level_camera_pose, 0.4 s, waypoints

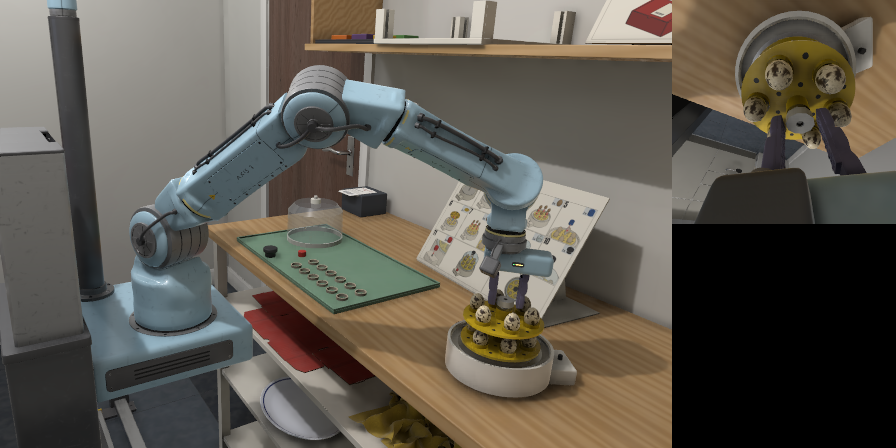R 284 374 828, 0 100 0, 96 0 -27, 33. Base. Camera 514, 1 30 96, 100 -4 0
R571594457500600500596500473033 B500500500

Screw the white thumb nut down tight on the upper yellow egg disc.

R571593456500600500600500498033
